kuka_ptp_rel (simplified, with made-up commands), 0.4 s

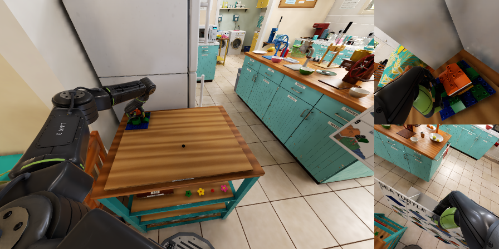R joints 133 52 -86 45 -104 113 -129, 477 -504 1290, 7 41 -91, 54 -78 -32, 0, tips 14 40 124, 19 53 125, 4 53 125, -13 52 121, -27 51 109. L joints 95 51 -107 61 70 -102 127, 507 532 907, 1 0 -100, 49 -87 1, 9, tips 18 -30 106, 18 -64 108, 6 -44 73, -10 -40 64, -21 -40 56. Torso joints 383. Base. Head 24 41. Camera 100 33 1360, 69 30 -66, 40 -92 0

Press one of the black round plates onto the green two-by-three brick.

R: GRIP(0.4)
L: PTP_REL {A1 0.23, A2 0.08, A3 0.12, A4 0.19, A5 -0.06, A6 -0.33, A7 -0.05}
L: GRIP(9.2)
L: SET_index({index_x -1.0, index_y 0.1, index_z -1.0})
L: SET_ring({ring_x 0.0, ring_y 0.2, ring_z 0.9})
L: SET_little({little_x -0.5, little_y -0.3, little_z 1.9})
